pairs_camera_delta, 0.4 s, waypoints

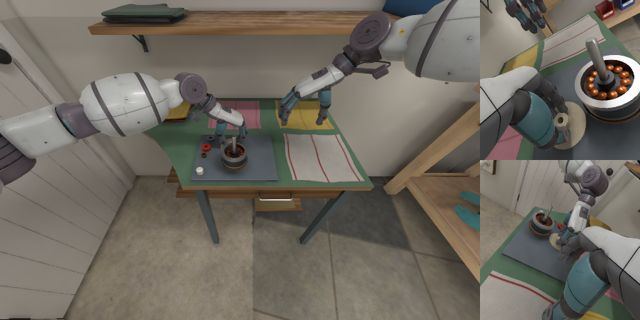R 208 -136 582, 0 68 74, -100 -6 6, 96, tips 21 -1 153, 34 116 155, 9 116 155. L -32 -70 683, -1 67 74, -97 18 -17, 24, tips 22 -35 153, 34 -79 155, 9 -79 154. Base. Head 0 48. Camera 1237, 0 -67 -74

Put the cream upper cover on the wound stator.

R: grip=+1 thumb thumb_x=+0 thumb_y=+0 thumb_z=+0 index index_x=+0 index_y=+0 index_z=+0 middle middle_x=+0 middle_y=+1 middle_z=+0 | L: position x=+0 y=-22 z=-18 grip=-14 thumb thumb_x=+1 thumb_y=-8 thumb_z=-1 index index_x=-1 index_y=+5 index_z=-1 middle middle_x=+0 middle_y=+3 middle_z=-1 | base forward=+0 left=+0 turn_left=+0.0 | head pan=-0.1 tilt=+0.0
